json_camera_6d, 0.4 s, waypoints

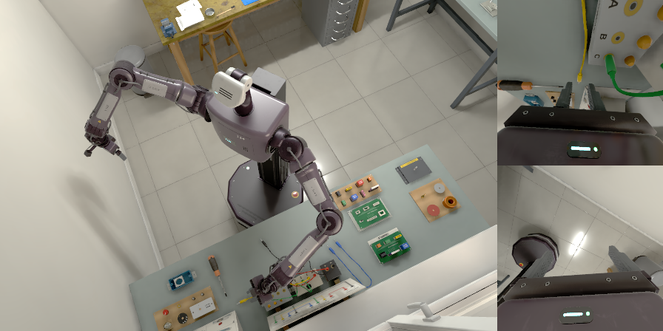R -665 -64 1744, 9 38 92, -84 -47 28, 110. L 13 584 1563, -43 55 71, 41 82 -39, 30. Base. Camera 1729, -9 -39 -92
{"right": {"position": [-0.665, -0.064, 1.744], "rotation": [-0.538, 0.795, -0.279, -0.838, -0.468, 0.281], "gripper": 0.110}, "left": {"position": [0.013, 0.584, 1.563], "rotation": [0.804, -0.127, 0.581, 0.412, 0.824, -0.390], "gripper": 0.030}, "base": [0.000, 0.000, 0.000]}

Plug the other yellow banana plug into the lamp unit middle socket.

{"right": {"position": [-0.666, -0.063, 1.744], "rotation": [-0.538, 0.796, -0.278, -0.838, -0.468, 0.280], "gripper": 0.110}, "left": {"position": [-0.022, 0.617, 1.600], "rotation": [0.806, -0.120, 0.580, 0.403, 0.829, -0.388], "gripper": 0.026}, "base": [0.000, 0.000, 0.000]}
